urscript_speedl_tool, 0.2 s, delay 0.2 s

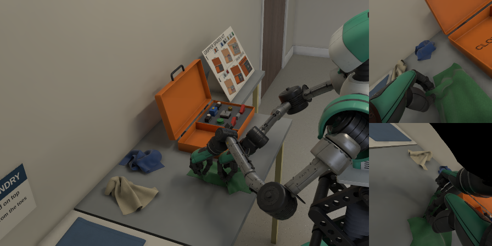R 100 994 1241, 0 100 -1, -92 0 39, 0, tips 17 48 120, 23 56 125, 2 51 122, -10 43 56, -22 42 51. L 8 998 1293, 1 100 0, 93 -1 -36, 0, tips 16 -42 122, 23 -56 124, 6 -57 123, -10 -43 56, -22 -42 51. Base. Camera 1838, -3 51 86, 100 6 0

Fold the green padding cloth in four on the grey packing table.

speedl(in_tool([-0.047, -0.007, -0.061, 0.00, 0.00, 0.00]), a=5) # right
rq_move(255) # right
set_thumb([0.000, 0.000, 0.000]) # right
set_index([0.000, 0.000, 0.000]) # right
set_middle([0.000, 0.000, 0.000]) # right
set_ring([0.000, 0.000, 0.000]) # right
set_little([0.000, 0.000, 0.000]) # right
speedl(in_tool([0.044, 0.004, -0.059, 0.00, 0.00, 0.00]), a=5) # left
rq_move(255) # left
set_thumb([0.000, 0.000, 0.000]) # left
set_index([0.000, 0.000, 0.000]) # left
set_middle([0.000, 0.000, 0.000]) # left
set_ring([0.000, 0.000, 0.000]) # left
set_little([0.000, 0.000, 0.000]) # left
set_base([0.000, 0.000, 0.00])
